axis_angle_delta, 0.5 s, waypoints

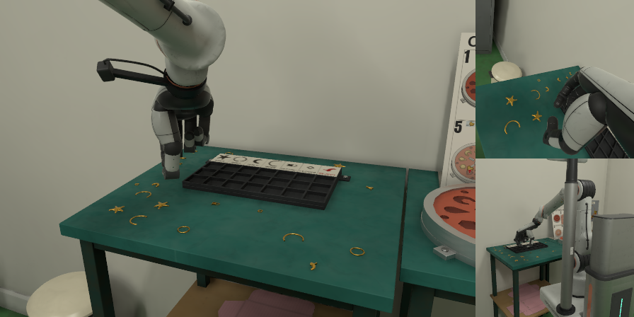R 526 159 916, -5 5 -100, 70 72 1, 10, tips 24 44 155, 25 89 157, 9 62 105, -14 57 94, -30 55 85. Base. Camera 15 -345 1198, 78 53 -34, 56 -83 -2

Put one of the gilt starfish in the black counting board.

position: -0.2 0.4 -5.0; gripper: 0.9; thumb: 0.0 0.0 0.0; index: 0.0 0.0 0.0; middle: 0.0 0.0 0.0; ring: 0.0 0.0 0.0; little: 0.0 0.0 0.0
base: 0.0 0.0 0.0
